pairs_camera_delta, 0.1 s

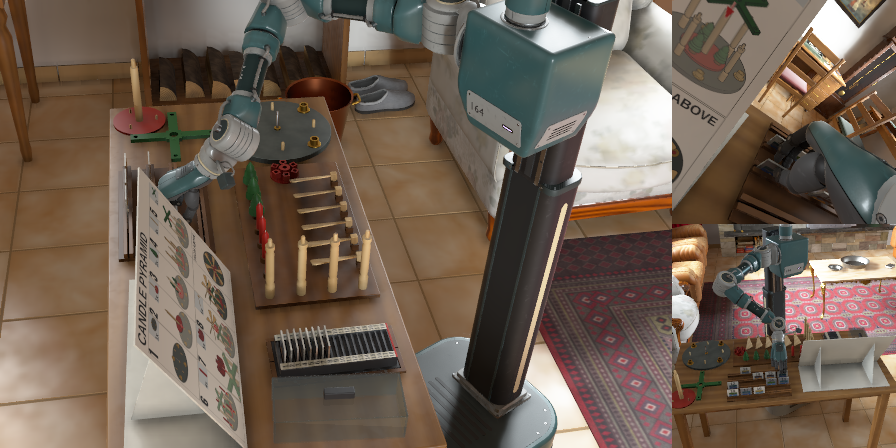R -312 0 1712, -12 78 62, -98 -1 -18, 4, tips 15 38 125, 24 57 125, 6 56 126, -10 40 66, -21 39 60. Base. Camera 1155, 5 -78 -63

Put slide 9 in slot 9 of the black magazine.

position x=+0 y=+0 z=+1 grip=-4 thumb thumb_x=+0 thumb_y=+3 thumb_z=+0 index index_x=+0 index_y=-4 index_z=+0 middle middle_x=+0 middle_y=-4 middle_z=+0 ring ring_x=+0 ring_y=+0 ring_z=+0 little little_x=+0 little_y=+0 little_z=+0 | base forward=+0 left=+0 turn_left=+0.0
